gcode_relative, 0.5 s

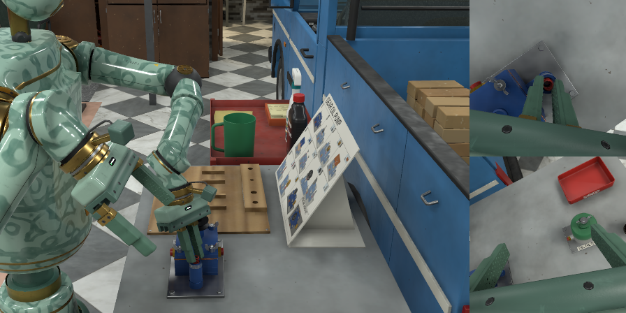R 352 -431 345, 68 -2 -73, -15 -98 -12, 110. L 393 -118 78, 25 -25 -94, -73 -69 -1, 13. Base. Camera 438 -1152 763, 3 91 -40, 100 -3 1

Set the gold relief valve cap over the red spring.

T2 G91 G1 X-0.6 Y0.2 Z9.4 A0.0 B0.0 C0.0 S25.3
